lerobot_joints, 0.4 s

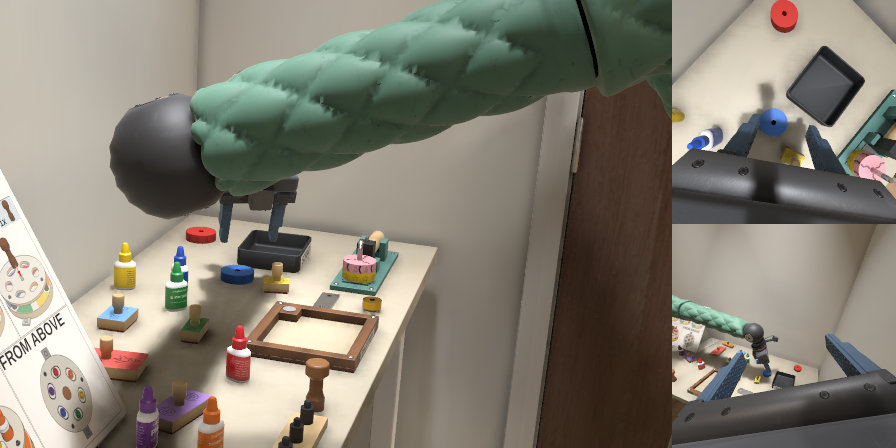R joints 11 23 -2 136 63 -57 143, 656 -155 408, 65 76 -7, 72 -59 37, 110. L joints 60 39 -77 95 -125 65 30, 856 138 74, 34 -17 -92, -45 -89 0, 64. Torso joints 842. Base. Camera -376 1158 580, 69 -67 -29, -68 -73 7
{"right_j1.pos": 10.9, "right_j2.pos": 23.3, "right_j3.pos": -1.7, "right_j4.pos": 136.0, "right_j5.pos": 63.1, "right_j6.pos": -57.1, "right_j7.pos": 142.5, "right_grip.pos": 100, "left_j1.pos": 60.1, "left_j2.pos": 39.2, "left_j3.pos": -77.2, "left_j4.pos": 95.0, "left_j5.pos": -125.0, "left_j6.pos": 65.2, "left_j7.pos": 30.3, "left_grip.pos": 58, "t1.pos": 842.4, "forward.pos": 0.0, "left.pos": 0.0, "turn_left.pos": 0.0}

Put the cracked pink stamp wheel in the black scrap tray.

{"right_j1.pos": 10.9, "right_j2.pos": 23.3, "right_j3.pos": -1.8, "right_j4.pos": 135.9, "right_j5.pos": 63.1, "right_j6.pos": -57.1, "right_j7.pos": 142.5, "right_grip.pos": 100, "left_j1.pos": 60.3, "left_j2.pos": 37.4, "left_j3.pos": -77.5, "left_j4.pos": 102.4, "left_j5.pos": -127.6, "left_j6.pos": 70.2, "left_j7.pos": 36.4, "left_grip.pos": 58, "t1.pos": 842.1, "forward.pos": 0.0, "left.pos": 0.0, "turn_left.pos": 0.0}
